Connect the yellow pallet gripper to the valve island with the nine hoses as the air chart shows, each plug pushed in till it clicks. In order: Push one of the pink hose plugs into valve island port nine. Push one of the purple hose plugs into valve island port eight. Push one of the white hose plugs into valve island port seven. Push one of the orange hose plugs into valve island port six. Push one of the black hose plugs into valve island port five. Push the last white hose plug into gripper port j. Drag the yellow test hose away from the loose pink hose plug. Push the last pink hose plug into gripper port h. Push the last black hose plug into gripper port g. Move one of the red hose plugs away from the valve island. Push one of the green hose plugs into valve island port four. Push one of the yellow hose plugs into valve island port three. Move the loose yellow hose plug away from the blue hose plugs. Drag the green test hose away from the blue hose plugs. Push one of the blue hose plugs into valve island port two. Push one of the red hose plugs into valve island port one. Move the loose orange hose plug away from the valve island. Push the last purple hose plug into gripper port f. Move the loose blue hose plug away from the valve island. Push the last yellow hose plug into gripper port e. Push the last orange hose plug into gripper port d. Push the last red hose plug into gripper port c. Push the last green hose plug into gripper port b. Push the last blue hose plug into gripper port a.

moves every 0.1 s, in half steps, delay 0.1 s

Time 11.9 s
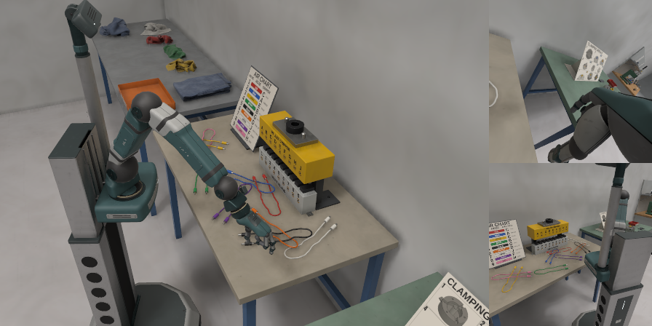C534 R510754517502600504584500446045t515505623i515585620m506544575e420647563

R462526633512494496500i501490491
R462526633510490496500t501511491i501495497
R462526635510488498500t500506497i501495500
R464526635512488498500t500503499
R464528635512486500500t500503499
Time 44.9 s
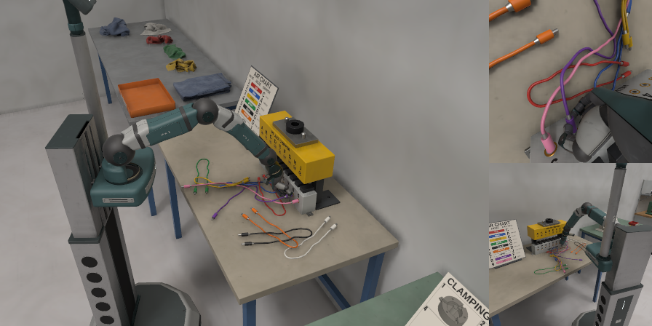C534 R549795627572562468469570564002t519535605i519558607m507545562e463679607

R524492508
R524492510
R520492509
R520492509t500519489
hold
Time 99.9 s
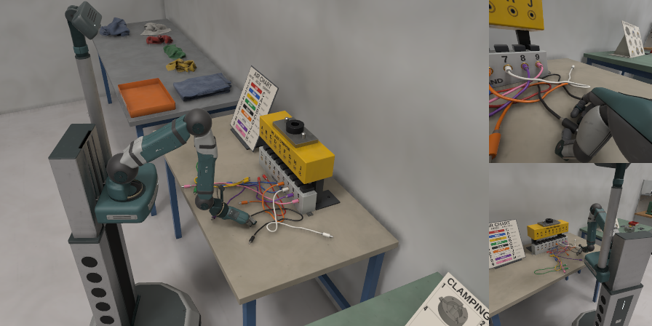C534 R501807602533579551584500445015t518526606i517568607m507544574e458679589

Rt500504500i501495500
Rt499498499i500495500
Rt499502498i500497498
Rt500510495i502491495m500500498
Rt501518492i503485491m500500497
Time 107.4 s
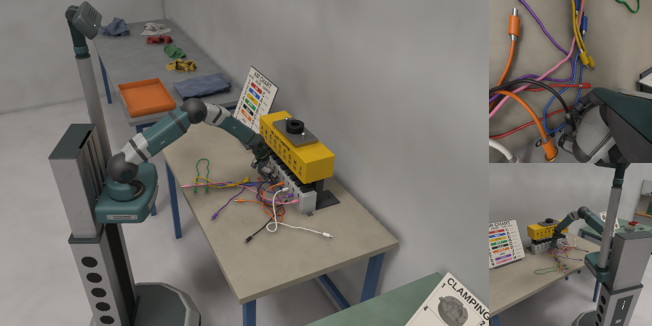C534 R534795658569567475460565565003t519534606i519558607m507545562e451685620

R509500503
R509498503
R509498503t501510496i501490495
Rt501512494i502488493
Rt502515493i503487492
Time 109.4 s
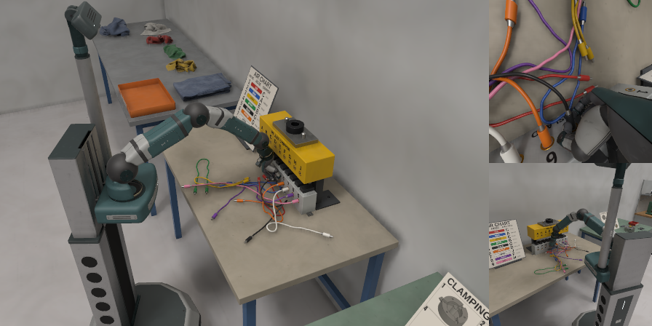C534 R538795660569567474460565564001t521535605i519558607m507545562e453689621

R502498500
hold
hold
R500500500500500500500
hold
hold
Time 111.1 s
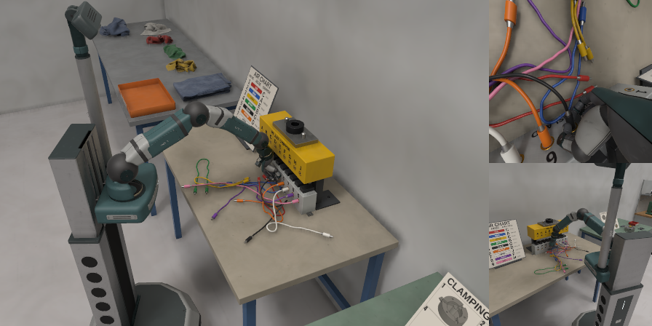C534 R538794660569567474460565565005t521533606i519561607m507545562e453688621

Rt496490501m500497507
Rt496490501i499505500m500499507
Rt495493500i499501500m500498508
Rm499501506
R500496502t495498499m500501503
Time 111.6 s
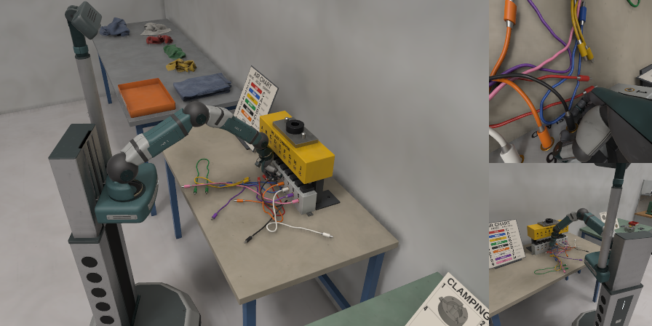C534 R537794660569567474461565565019t519522607i517569607m507543571e453688621

R484482504500498500500t495499499
R466466505500496500500t495500499
R447450496t498501500
R438438481t502504501
R445418458502506502500t503504501
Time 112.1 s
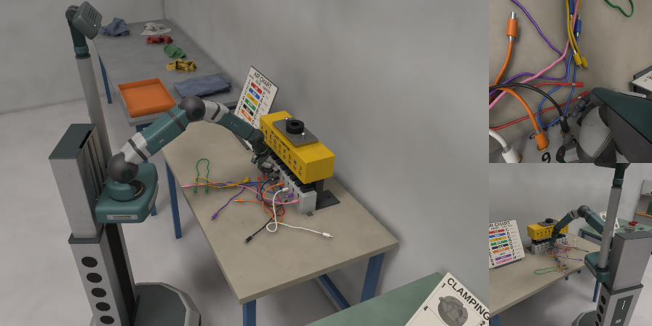C534 R531788660570567476460565564021t513521605i517569607m507544574e448679620

R456404440504514501500
R467392428506522501500
R476388421508528501500
R488392413508532501500t501500500
R499398403510538500500
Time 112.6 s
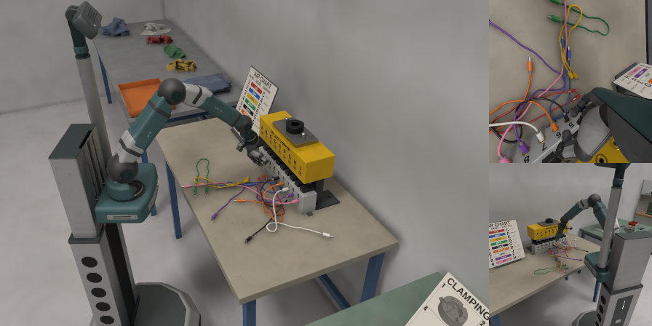C534 R520763645567568470470562572017t516525606i517569607m507544574e433657607

R516410394512546500500
R531424386514552500500
R552446381516556498500
R571472382517558495500
R586506389517556495500
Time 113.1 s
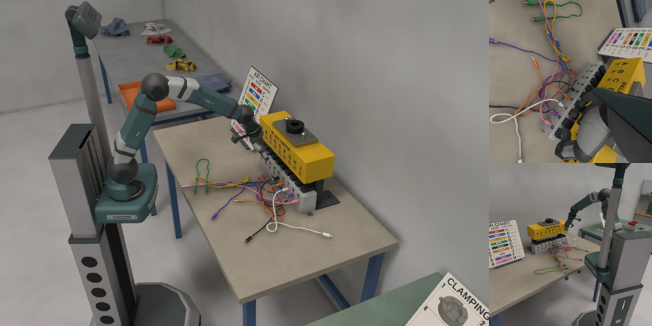C534 R524741617551572453504552585017t517525606i517569607m507544574e424648594

R598536400517552495500
R604558415515544494500
R604570427513538494500
R602582440513532494500
R600592452511528494500
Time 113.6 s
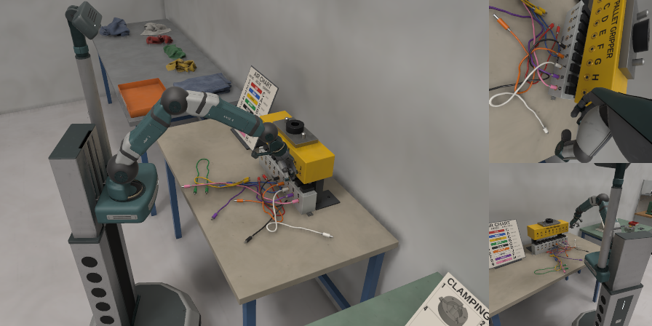C534 R551753592529579446547537580017t517525606i517569607m507544574e447665587

R596600467509522493500
R593604475509518493500
R590606480507516493500
R586600483507514495500
R569582487505512495500
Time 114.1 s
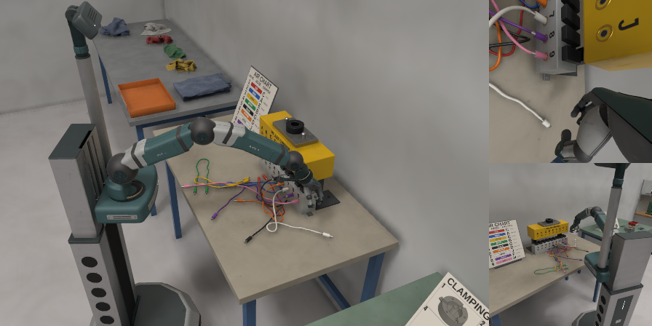C534 R573776584523582448562529573017t517525606i517569607m507544574e464690585

R547558491503508495500
R526530496
R510512500
R502502502
R498502500500500498500
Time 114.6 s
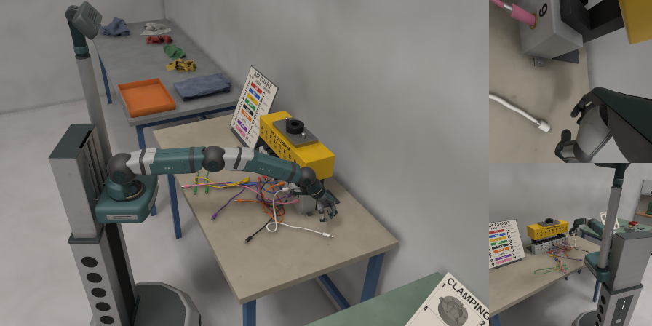C534 R584789582521584449567526570017t517525606i517569607m507544574e471715584

R500500500
hold
hold
R497514494500500488500
R494530487500502474500
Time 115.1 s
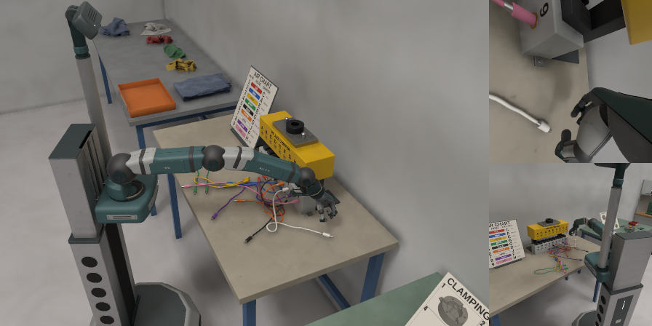C534 R584789582521583449567525570017t517525606i517569607m507544574e470714584

R491546479500502464500
R488552478501504457500
R489550481500502464500
R492538489500502476500
R497524494500500488500
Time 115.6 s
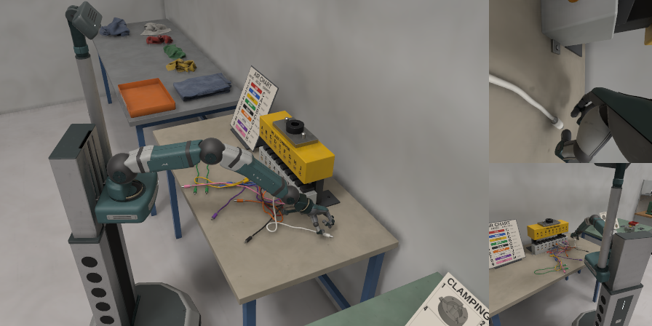C534 R582801577546573449573502568017t517525606i517569607m507544574e469706582

hold
hold
hold
R502512500
R502522500
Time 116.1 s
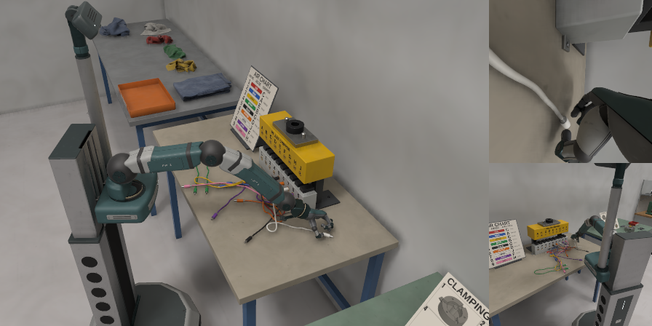C534 R582803576548571449573500568017t517525606i517569607m507544574e470708582

R500518500
R500506500
hold
hold
Rt501505500i501495500
hold
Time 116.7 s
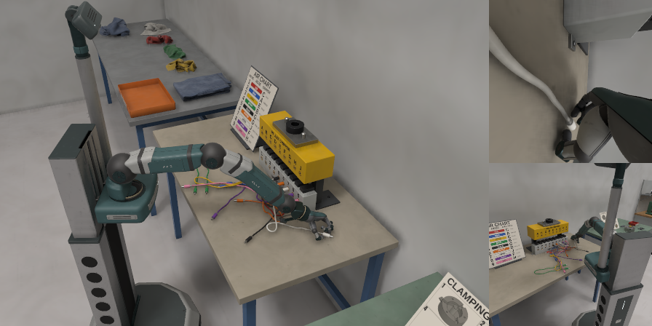C534 R583806576548571449573500568017t517525606i517569607m507544574e470710582

Ri501495500
Ri500495500
Ri500495500
Rt500502500i500495500
Rt500503500i500495500
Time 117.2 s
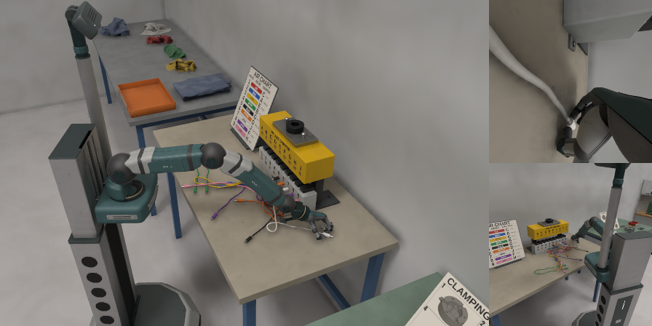C534 R583806577548571449573500568008t517530606i518562608m507544574e470710582

Rt500504500i500495500
Rt501502499i501497499
Rt501510495i502490494m500500497
Rt502517490i504483488
Rt502519490i504482487m500500497
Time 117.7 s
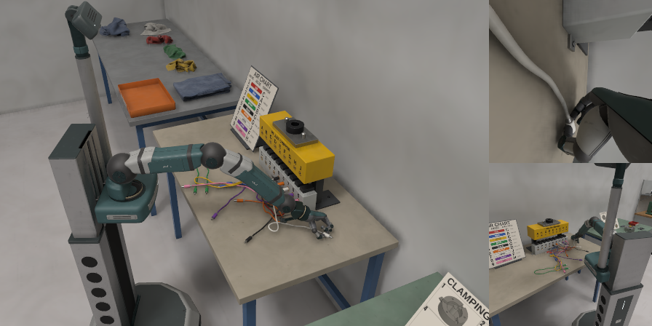C534 R583806577548571449573500568003t518533605i518559608m507544574e470710582

R500488498t502519490i504480487m500500497
R500466498t502519490m500500497
R500444498t502518490i504481487m500500497
R500438500t501514493i503484490m500500497
R500454500t501510495i502488492m500500497
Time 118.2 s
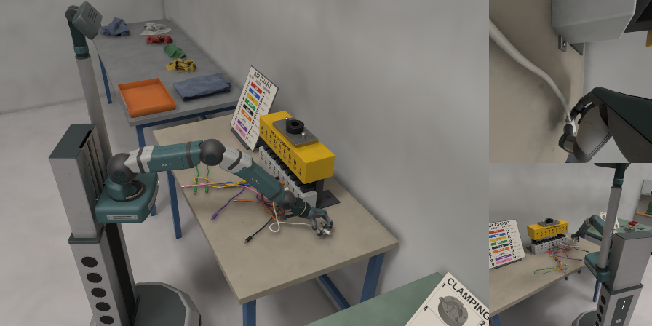C534 R582798576548571449573500568002t518534606i519559608m507544568e468702582

R500478500t500508497i502489494m500500497
Rm500500497
Ri502489493m500500497
hold
R492490501496498503500
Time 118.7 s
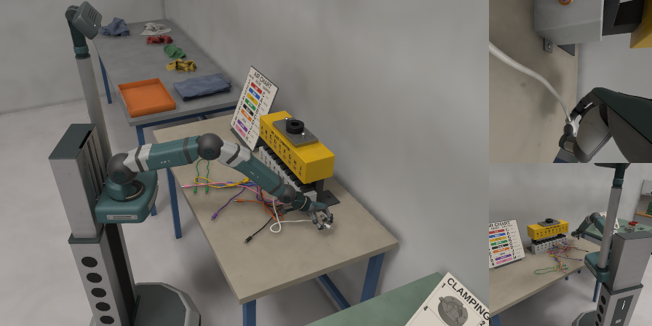C534 R582793577548571449573500568002t518534606i518559609m507544564e468700582

R474472504490492504500
R451448510481484505500
R429426513473478510500t501509496i503488492m500501500
R416412521468470513500t501511495i503486491
R409406528462464514500t501513493i503484489
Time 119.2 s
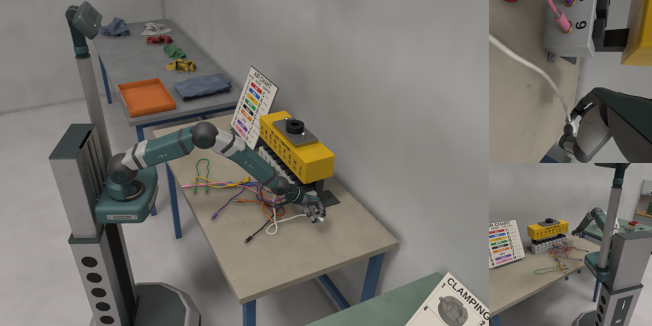C534 R571781579552565445563515576002t518534606i520558609m507544563e459680583

R410404534456456515500t502515492i502483488
R411406542452448518500t503517491i503481486
R417408553448440518500t503519489i504480484
R425414566446432518500
R443428578446426518500t502520489i505479485
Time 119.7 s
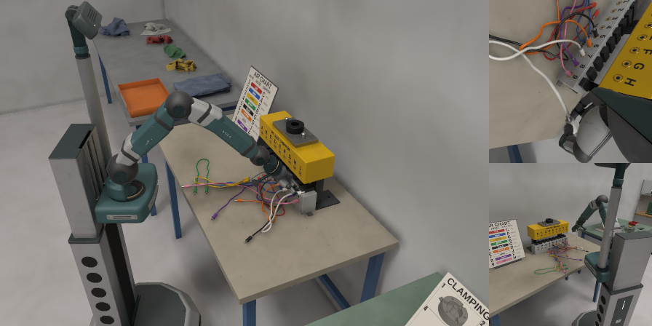C534 R549756591570550449520555581002t518534605i518558608m507545563e437656588

R467450586448424518500
R494482580458432515500
R516518566469448509500
R525544547483470505500
R525552531494486503500
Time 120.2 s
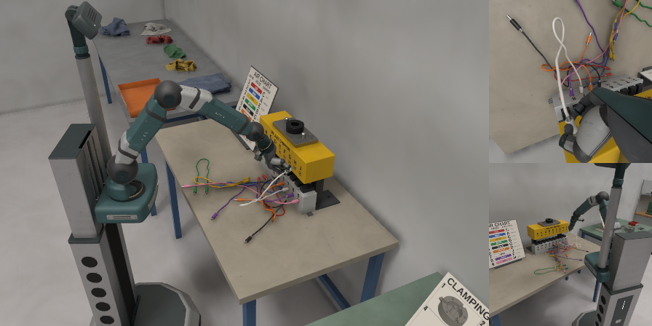C534 R546750611587544477472581552002t518535606i518558608m507545563e438657594

R519540515498496500500t502518490i504480485
Rt502514493i504483488m500501499
R500504502t501510496i503487491m500501498
Rt501508497i502489493m500500499
hold
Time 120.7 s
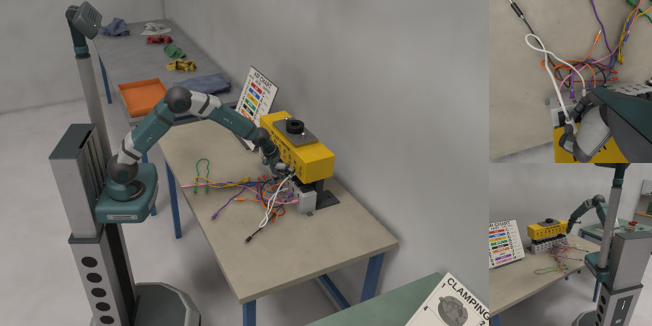C534 R549757614587544479470582549002t518534606i518558608m507546561e442661596

Rm500500501
hold
R500498500501504504500
R502500500504510510500
R504500499504514514500
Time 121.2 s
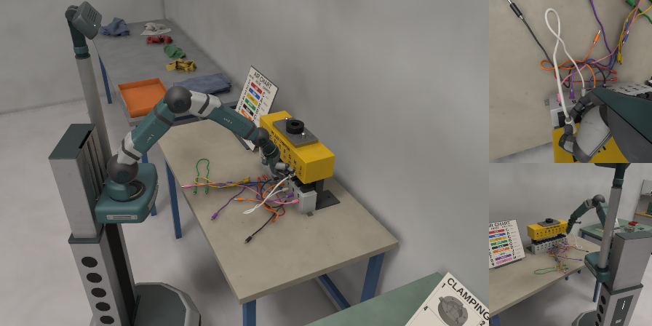C534 R549757614586546478470581551003t518534606i519558609m507546562e442661596

R504500499504516516500
R504500499504516516500
R504500499504516516500
R504500499504518516500
R504500499504518516500
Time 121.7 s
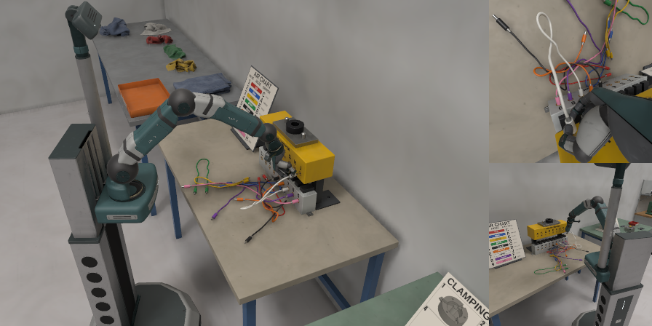C534 R549758614575559469467574558003t518534606i519558609m507546562e446665597

R502500500502512512500
R502500500501506506500
hold
hold
hold
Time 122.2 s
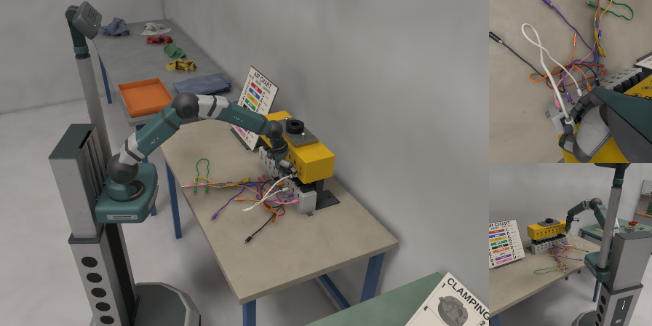C534 R550758614568564464467571562003t518534606i519558609m507546562e448667597

Ri501488492
hold
R500500500500496498500
R502498502499494494500
R507498503
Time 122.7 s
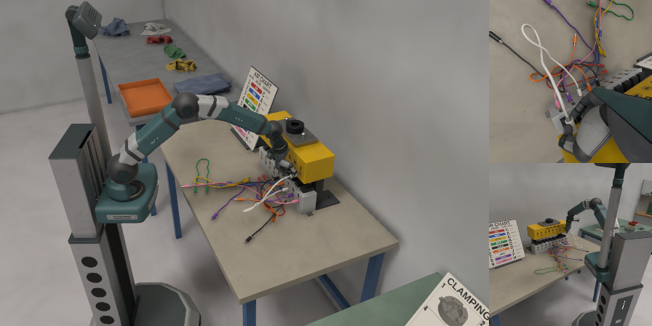C534 R550758614569563464466571562003t518534606i518558608m507546562e448667597

R511498504500498498500
R511500506
R509502507
R507500505
R507500505t501511496i503487490
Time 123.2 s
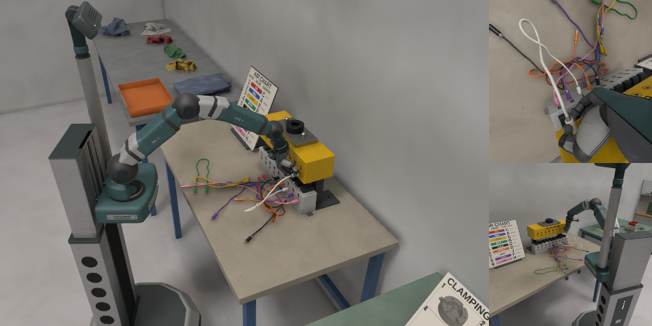C534 R552758615571562466466572561003t518534606i518558608m507546562e449668598

Rt501513495i504485489
Rt501515494i504483488
Rt501517492i504481486
Rt502519490i505480484
R502500502t502520490i505479484
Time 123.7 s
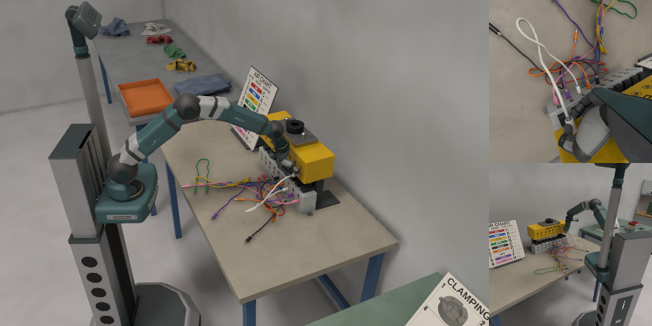C534 R552758616571562466466572561002t519534606i518557608m507546562e449669598

R507502503
R513500506
R515500508
R520498509
R522496509
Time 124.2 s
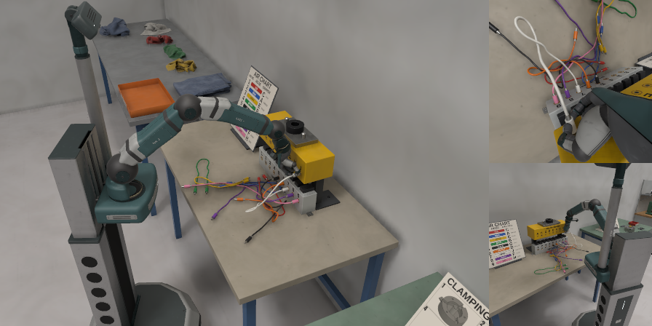C534 R554758616570562466466572561002t520535606i518557608m507546562e450671599

R522496509
R520496509t500521488i504480486
R522496509
R515496506
R509498503
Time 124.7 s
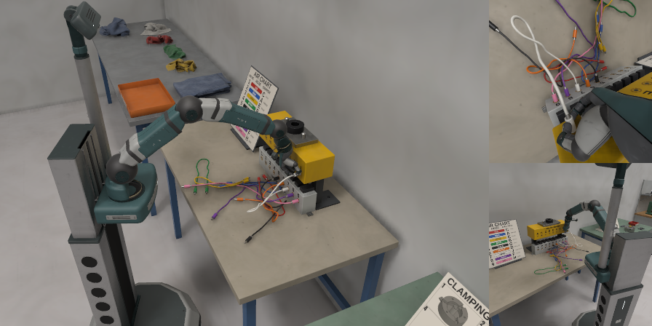C534 R555758617570562466466572561002t522535605i519558608m507546562e451672599

R504498501
R502500500
R502500500
hold
R502500502
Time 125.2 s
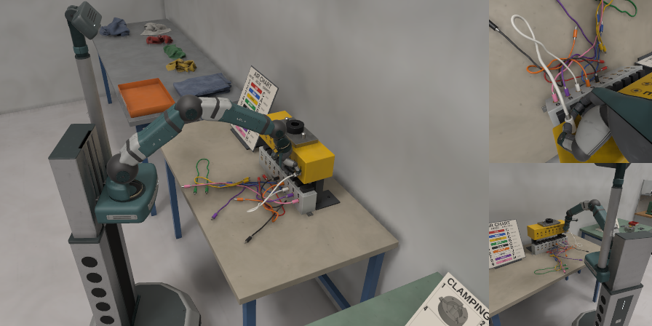C534 R554758617571562466466572561002t520535606i519558608m507546562e450670599

hold
R500500500500500500500
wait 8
Rt500512494i502488493
R500498502t500501500i500498500
R491488505t500498500i500502500
R477478510500498500500t500496500i500504499
R460464504t498492499i499510498m500499502
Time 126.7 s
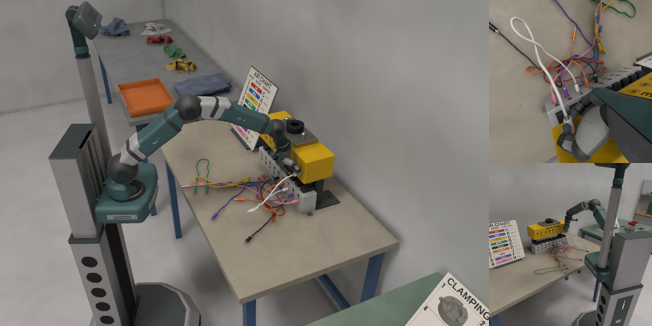C534 R553756618571562466466572561005t520533606i519560609m507546562e450670599

R446456492500498500500t498493500m500499506
R441452483t498496500i499505500
R438450479i499501500m500500506
R435446476500502500500m499500506
R435446472t499500500m499499505
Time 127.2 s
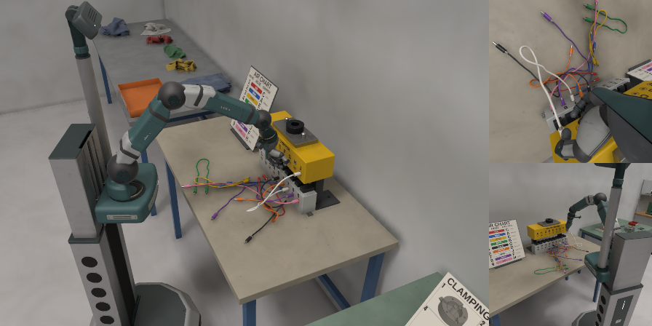C534 R537743614572561467466572561015t518526606i517568608m507544570e433654595

R443454474m500499504
R458466480500502502500
R478482489t500500501m500500501
hold
hold
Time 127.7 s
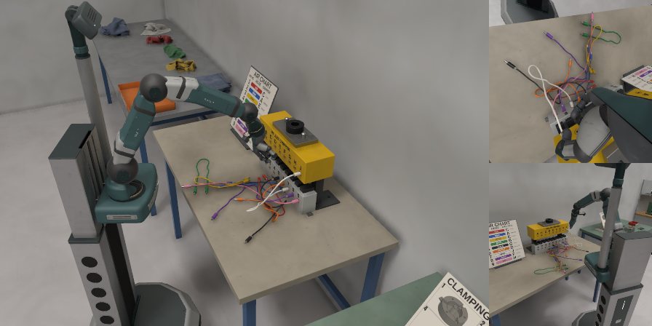C534 R527735610571562466467572561015t517526606i517568608m506543574e423647592

hold
hold
Rt513506502i499507504m500500502
Rt536524500i497534509m498511532
Rt546542489i502560499m497555551
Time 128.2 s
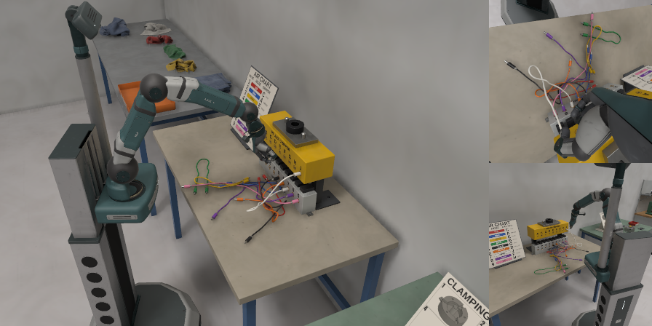C534 R527735610571562466467572561014t533533610i515580614m506543583e423647592

Rt535555475i509560487m498599528
Rt505556467i508539481m500597493
Rt490540474i508514490
Rt489520485i504505495m501512491
Rt495504498i500492509m500493506
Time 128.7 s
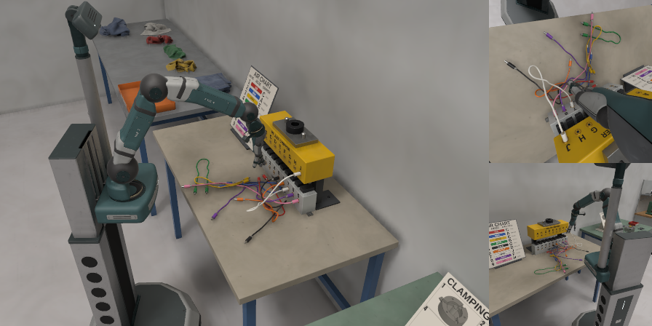C534 R527735610571562466467572561028t560602574i525640600m504650605e423647592

Rt498486510i492462525m499453521
Rt490470515i491430528m500411501
Rt478459509i495425515m502411467
Rt468458497i500445501m503445453
Rt475469493i501472496m502483469
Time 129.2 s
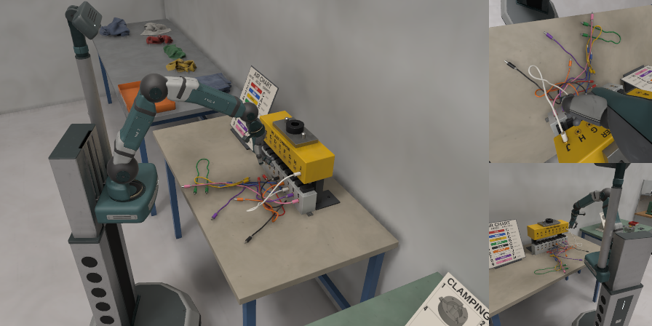C534 R527735610571562466467572561000t536563587i517560628m505547589e423647592

Rt487484495i500490498
Rt494494498i500495498m500499494
R498502502500502500500t498498499m500500495
R494514515506510499500t498498499
R489528534514522498500
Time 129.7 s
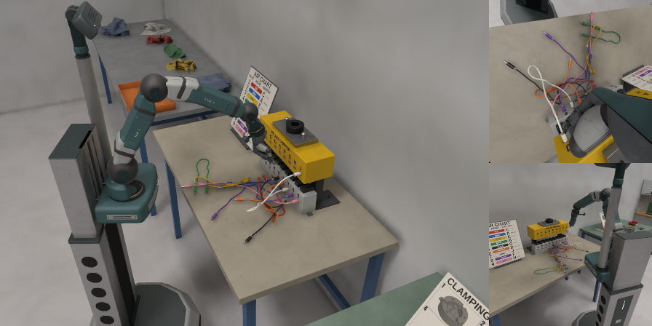C534 R527737611570562465469571563000t522544581i517547624m506544575e423648592

R481546558524538496500
R474562577532550497500t499500500i500502501
R468576592540558500500i500502501
R465582603549564501500
R464584609553568502500
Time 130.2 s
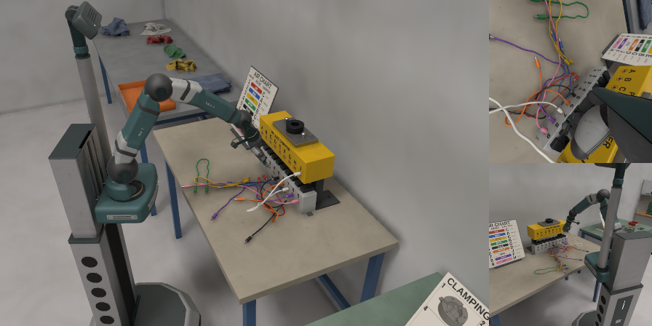C534 R521752628555572458500551586000t521544580i518548624m506544575e426650597

R460582609557568505500
R460580609560568509500
R460582607563566513500
R462584605563564516500
R463586599561560517500
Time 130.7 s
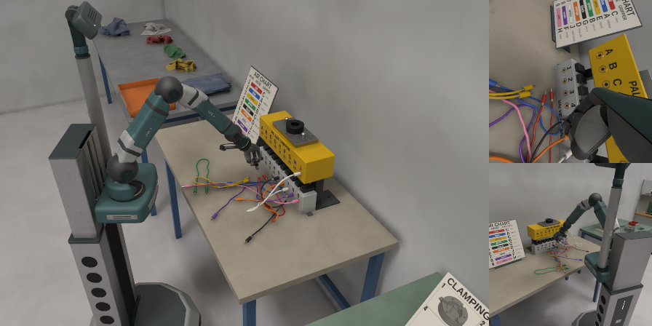C534 R510777658523595481559502581000t521544580i518548625m506544575e434659611

R466584582555548516500
R474582565545538513500
R484576539528522508500
R491570518
R497554505504502501500
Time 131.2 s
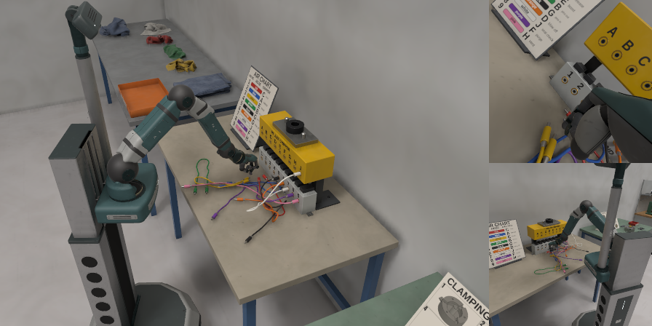C534 R504797673511599507580487559000t521544580i518548625m506544575e441673622

R498536502
R500518502
R496508501
R483500507500496500500
R466500515500492500500
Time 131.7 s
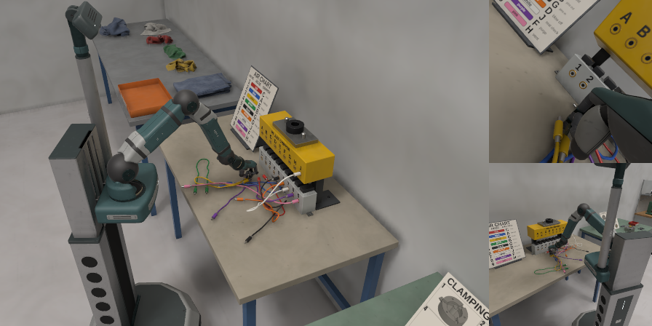C534 R503803673511599508580487559000t521544580i517548625m506544575e443677624

R459498521500490500500
R457498521500492500500
R457500521500492500500
R462498518500492500500
R485478508500496500500
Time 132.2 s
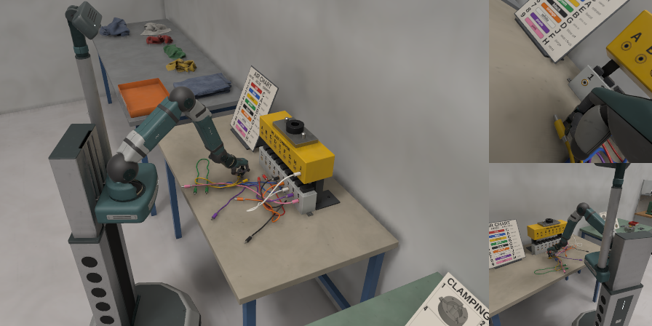C534 R492802679510599509575486565000t521544580i517548625m506544575e439675627

R508456497500502500500
R513442494
R506442497
R500462500
hold
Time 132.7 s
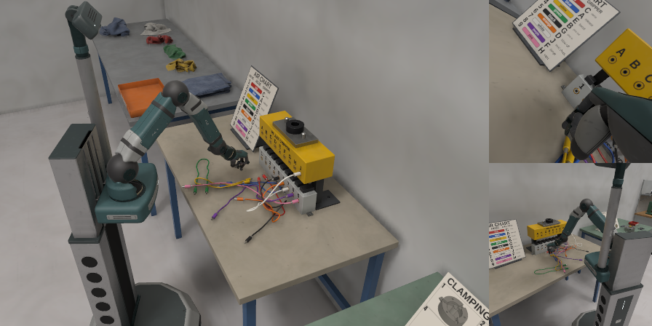C534 R493790678511599509575486565000t521544580i517548625m506544575e434666623

hold
hold
hold
Rt500500508i499508502
Rt498492529i497527504
Rt496468542i498541503
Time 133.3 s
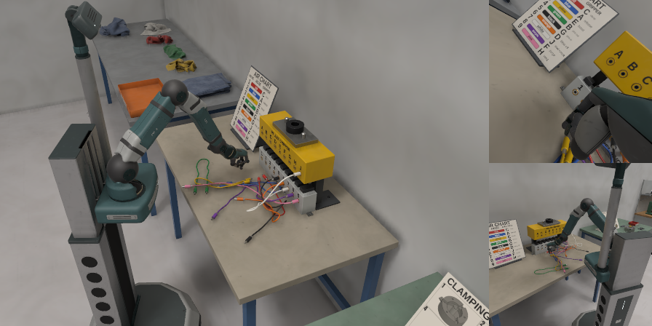C534 R493790678511599509575486565000t521544585i517552626m506544575e434666623

Rt495450533i499549497
Rt497455515i500535495
Rt498472500
Rt499488498
hold
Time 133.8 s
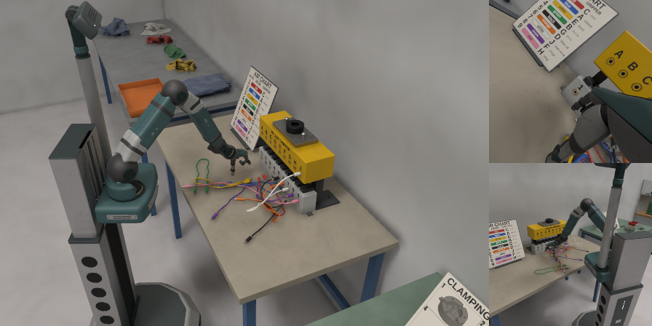C534 R493790678511599509575486565067t515491624i515603625m506544575e434666623

hold
R505496491505512507500t500506501i500493501
R511492480513526516500t500515501i500487501
R515490469520544527500t500515499i500489500
R520490458528558534500t500512495i500494498
